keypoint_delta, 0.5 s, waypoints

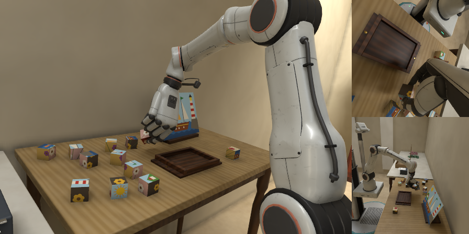R -66 260 855, -53 74 41, 23 59 -77, 19, tips 21 39 176, 22 94 178, 9 64 89, -15 61 80, -31 60 72. Base. Camera 349, 2 21 98, 99 -11 0

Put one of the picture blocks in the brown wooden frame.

R497498502516513494522498526t502522494i503478494m500500500r500501500l501500500
